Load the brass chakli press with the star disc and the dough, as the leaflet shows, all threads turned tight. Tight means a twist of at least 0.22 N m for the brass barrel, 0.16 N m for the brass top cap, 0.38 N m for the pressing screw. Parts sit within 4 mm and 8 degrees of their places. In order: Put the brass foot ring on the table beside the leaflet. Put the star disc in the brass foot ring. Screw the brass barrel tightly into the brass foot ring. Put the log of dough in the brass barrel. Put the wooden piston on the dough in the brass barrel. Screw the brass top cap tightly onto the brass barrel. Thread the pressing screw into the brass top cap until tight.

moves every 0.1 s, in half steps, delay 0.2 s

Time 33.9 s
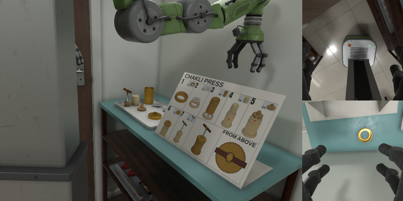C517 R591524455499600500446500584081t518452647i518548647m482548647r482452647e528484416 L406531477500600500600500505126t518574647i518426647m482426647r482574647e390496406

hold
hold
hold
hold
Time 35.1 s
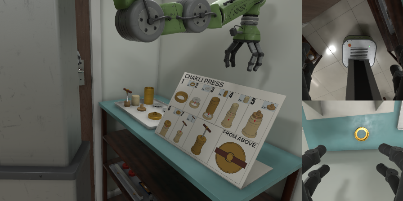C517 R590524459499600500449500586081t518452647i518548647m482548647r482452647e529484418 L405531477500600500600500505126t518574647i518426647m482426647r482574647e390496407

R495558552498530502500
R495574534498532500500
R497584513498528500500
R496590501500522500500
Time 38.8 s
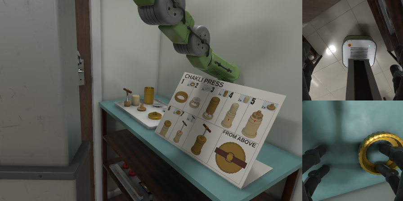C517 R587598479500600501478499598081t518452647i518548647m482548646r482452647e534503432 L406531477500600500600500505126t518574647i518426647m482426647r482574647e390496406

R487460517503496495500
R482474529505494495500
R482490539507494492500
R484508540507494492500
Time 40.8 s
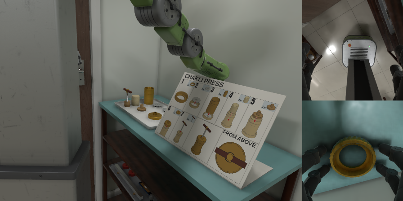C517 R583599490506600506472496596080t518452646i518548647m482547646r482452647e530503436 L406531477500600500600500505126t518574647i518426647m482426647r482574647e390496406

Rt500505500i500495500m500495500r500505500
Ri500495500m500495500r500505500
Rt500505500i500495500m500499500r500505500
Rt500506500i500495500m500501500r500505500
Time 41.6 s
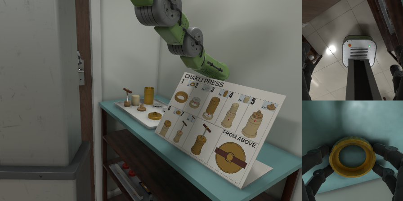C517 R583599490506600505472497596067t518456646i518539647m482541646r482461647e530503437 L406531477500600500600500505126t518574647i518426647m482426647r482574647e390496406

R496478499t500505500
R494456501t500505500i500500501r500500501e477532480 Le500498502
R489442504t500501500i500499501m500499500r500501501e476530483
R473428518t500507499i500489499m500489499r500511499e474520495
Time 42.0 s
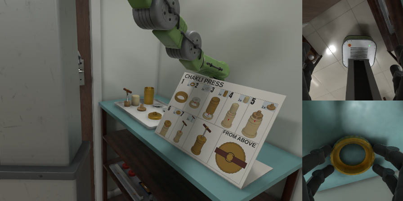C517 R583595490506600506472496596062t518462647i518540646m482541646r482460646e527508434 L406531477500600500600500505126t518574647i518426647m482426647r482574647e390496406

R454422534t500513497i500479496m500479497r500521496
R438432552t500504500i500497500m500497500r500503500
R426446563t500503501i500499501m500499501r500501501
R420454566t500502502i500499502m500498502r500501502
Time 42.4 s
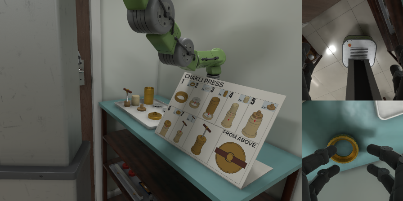C517 R574580497507600507472496596038t518472645i518526645m482528645r482474645e521512434 L406531477500600500600500505126t518574647i518426647m482426647r482574647e390495406

R417456563i500496501m500496501r500504501
R409460552t500505500i500496500m500495500r500504500
R402464537500498500500t500506500i500495500m500494500r500505500
R392472513500494500500t500506500i500495500r500505500
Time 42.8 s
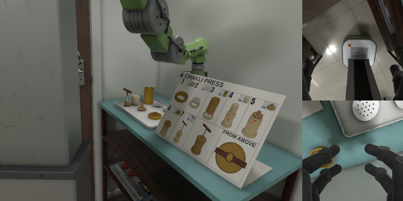C517 R557571511507600506473496596036t518474647i518526647m482527647r482474647e514510440 L406531477500600500600500505126t518574647i518426647m482426647r482574647e390495406

R390478493500490500500t500505500i500495500m500495500r500505500
R390488473500488502500t500506500i500495500m500495500r500505500
R395496457500488502500t500506500i500495500m500495500r500505500
R400502444500488502500t500506500i500495500m500495500r500505500
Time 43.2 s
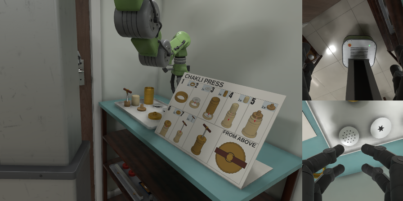C517 R535567511507600507467496594023t518482647i518520647m482521647r482479647e502516436 L405531477500600500600500505126t518574647i518426647m482426647r482574647e390495406

R405506437498486500500t500506500i500495500m500495500r500505500
R411510429498486500500t500506500i500495500m500494500r500505500
R417512420498488500500t500506500i500495500m500494500r500505500
R432514410498488502500t500506500i500495500m500494500r500505500
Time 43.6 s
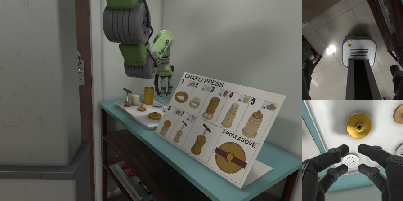C517 R514568499506600508458496591009t518489647i518514647m482515647r482485647e492524421 L406531477500600500600500505126t518574647i518426647m482426647r482574647e390495406

R446518401498488502500t500505500i500495500m500494500r500505500
R467522395500488500500i500495500m500494500r500505500
R488524388500488500500i500495500m500494500r500505500
R511526389498488500500t500503499i500496499m500497499r500503499
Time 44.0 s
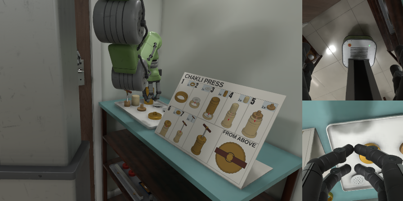C517 R503571479505599509451495587000t518495647i518509647m482508647r482491647e486530400 L405531477500600500600500505126t518574647i518426647m482426647r482574647e390495406

R526528392498488500500t500509495i500488494m500489494r500511494
R535528394498490500500t500504498i500494498m500496498r500504498
R541526397498492500500t500504498i500494497m500495498r500505498e462500426 Le500498500
R546526398e452496439
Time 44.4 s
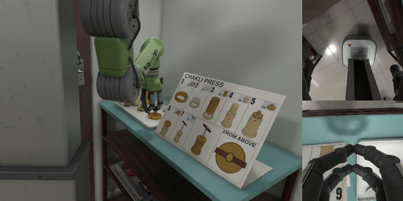C517 R507577456504600509444495582000t518496647i518508647m482505646r482493646e480531379 L405531477500600500600500505126t518574647i518426647m482426647r482574647e390495407

R546526400t500503498i500494497r500504498e442490451
R543530405i500495498m500496498e440488468
R543534413
R536534431i500495498
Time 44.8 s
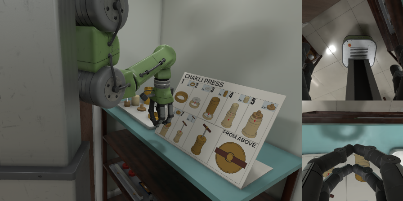C517 R516583436503600509442495581000t518495646i518508647m482506646r482493646e469529369 L405531477500600500600500505126t518574647i518426647m482426647r482574647e390495407

R530530451
R525524464
R519518473
R509512486t500503498
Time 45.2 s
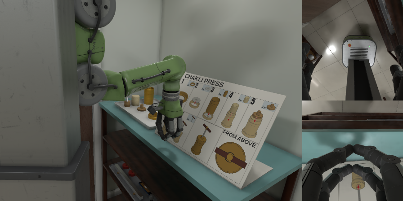C517 R523589424503600509442495581000t518495646i518508647m482506646r482493646e461528371 L405531477500600500600500505126t518574647i518426647m482426647r482574647e390495407

R503504493i500496498
hold
Rt500503499
hold
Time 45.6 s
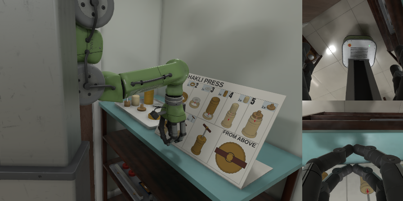C517 R524590422504600508442496581000t518495646i518508646m482506646r482493646e460528371 L405531477500600500600500505126t518574647i518426647m482426647r482574647e390495407

hold
R502500500
R502500502
hold
Rt500502498r500503498
Rm500497498
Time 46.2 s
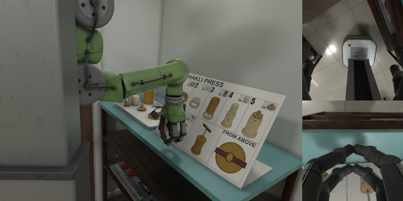C517 R524591423504600508442496581000t518495646i518508646m482506646r482493646e460528372 L405531477500600500600500505126t518574647i518426647m482426647r482574647e390495407

hold
R495494505t500498500i500501500m500501500r500499500
R487486517t500481503i500518503m500518503r500483503
R477478534t500464502i500536502m500536502r500465502
R466468550t500462500i500539500m500540500r500462500
R459464568t500475498i500527498m500528498
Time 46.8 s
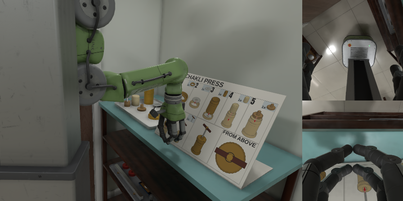C517 R523589425504600508442496581017t518483648i518516648m482514648r482484647e463528370 L405531477500600500600500505126t518574647i518426647m482426647r482574647e390495407

R456464583i500513498
R454468592i500504499
R455470598m500501500
R456472599502504502500
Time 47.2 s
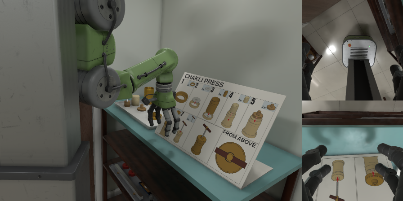C517 R514582441505600508442496581081t518452647i518549647m482548647r482452647e474530371 L405531477500600500600500505126t518574647i518426647m482426647r482574647e390495407

R457472597502508502500t500501500i500499500r500501500
R462472598500510502500
R473472602500512502500
R487472603502514502500
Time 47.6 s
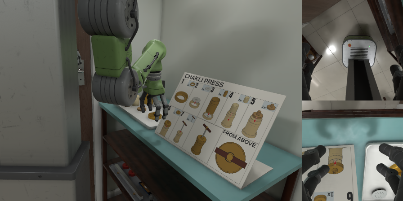C517 R505576462505600508445496584081t518452646i518549647m482549647r482452646e483532387 L405531477500600500600500505126t518574647i518426647m482426647r482574647e390495407

R505474601502512500500
R525476599502512500500
R546478592502512502500
R565482584502512502500
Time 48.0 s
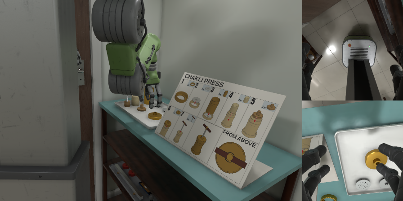C517 R504571484506600507453497588080t518452646i518548647m482548647r482452646e487529409 L405531477500600500600500505126t518574647i518426647m482426647r482574647e390495406

R578486575502512500500
R586488565502512500500
R590490558502512500500
R595494551502512500500
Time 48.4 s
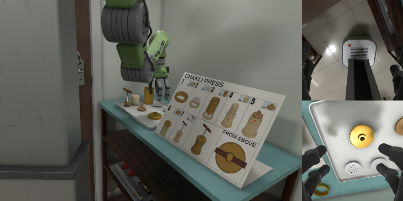C517 R518568502506600507462496592080t518452646i518548647m482548647r482452646e495523427 L405531477500600500600500505126t518574647i518426647m482426647r482574647e390495406

R599496544502512498500
R605500531502510498500
R607506514502508500500
R607512491
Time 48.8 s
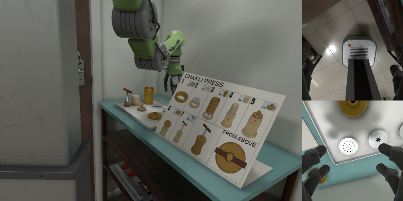C517 R538567513506600506470496595080t518452646i518548647m482548647r482452646e506513439 L406531477500600500600500505126t518574647i518426647m482426647r482574647e390495406

R603518468
R595522447
R584526433502500498500
R577528428
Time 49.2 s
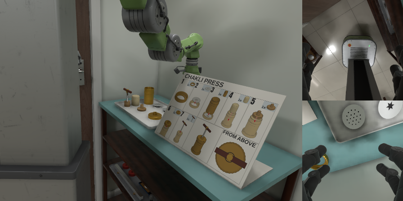C517 R560570510505600506472496596080t518452646i518548647m482548647r482452646e517509440 L406531477500600500600500505126t518574647i518426647m482426647r482574647e390495406

R571530430
R559532440
R544536456
R530534469
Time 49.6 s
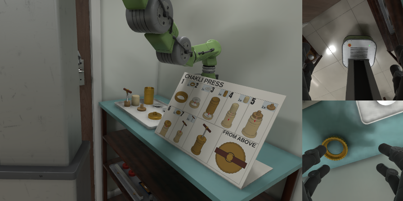C517 R576576496506600506472495596080t518452646i518548647m482548647r482452646e523511433 L406531477500600500600500505126t518574647i518426647m482426647r482574647e390495406

R520530477
R512518487
R503508493
hold
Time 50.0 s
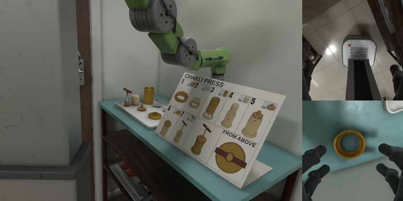C517 R583584490506600506472496596080t518452646i518548647m482548647r482452646e525511432 L406531477500600500600500505126t518574647i518426647m482426647r482574647e390495406

hold
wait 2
R497496497
hold
R495496497
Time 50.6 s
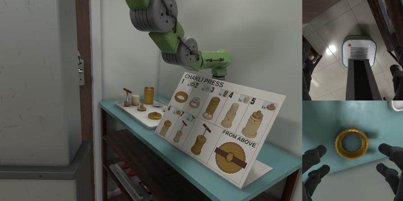C517 R583585490507600506472496596080t518452646i518548647m482548647r482452646e525511431 L406531477500600500600500505126t518574647i518426647m482426647r482574647e390495406

hold
R498496498
hold
R500500498
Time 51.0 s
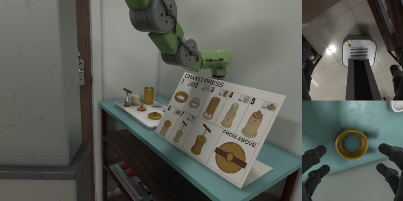C517 R583584490506600506472496596080t518452646i518548647m482548647r482452646e525511431 L406531477500600500600500505126t518574647i518426647m482426647r482574647e390495406

R500514498
R500528498
R498540500
R500546500
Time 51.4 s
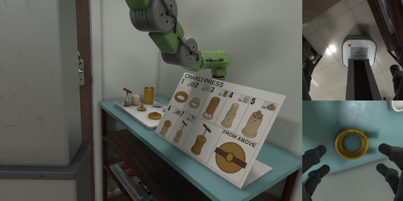C517 R583586490507600506472496596080t518452646i518548647m482548647r482452646e526511432 L406531477500600500600500505126t518574647i518426647m482426647r482574647e390495406

R498542500
R498530498
R498522498
R499516496
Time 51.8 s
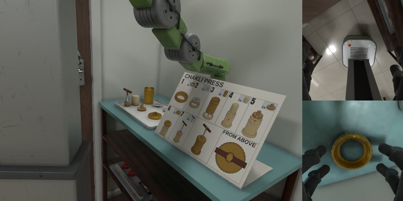C517 R583596491506600506472496596080t518452646i518548647m482548647r482452646e528507435 L406531477500600500600500505126t518574647i518426647m482426647r482574647e390495406

R497508497
hold
hold
hold
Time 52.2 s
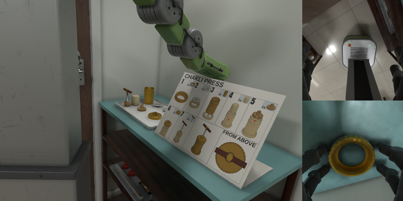C517 R583599491507600506472496596081t518452646i518548647m482548647r482452646e530504436 L405531477500600500600500505126t518574647i518426647m482426647r482574647e390495406

Rt500504500i500496500m500496500r500505500
hold
Ri500496500m500496500r500505500
Rt500505501i500496500m500495500r500505501
Ri500495500m500495500r500505501
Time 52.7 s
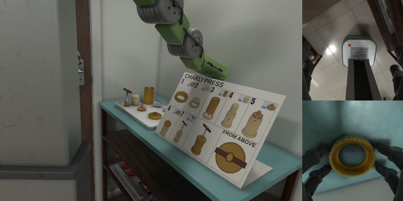C517 R583599491507600506472496596077t518453646i518545647m482545647r482456646e530504436 L406531477500600500600500505126t518574647i518426647m482426647r482574647e390495406

Rt500505500m500495500r500505500
Ri500495500m500495500r500505500
Rt500505500i500495500m500495500r500505500
Rt500505500i500500499m500500499r500500499
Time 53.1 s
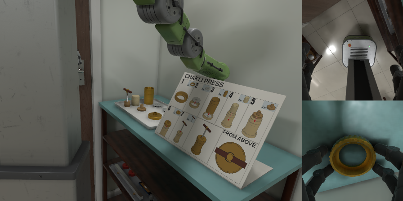C517 R583599490507600506472496596069t518456646i518540647m482540647r482461647e530504436 L406531477500600500600500505126t518574647i518426647m482426647r482574647e390495406

Ri500501500m500501500
Rt500505500
Rt500505500
Rt500505500
Rt500505501
Rt500505501
Rt500505500
R498502498
Rt500503499i500496499m500496499r500504500
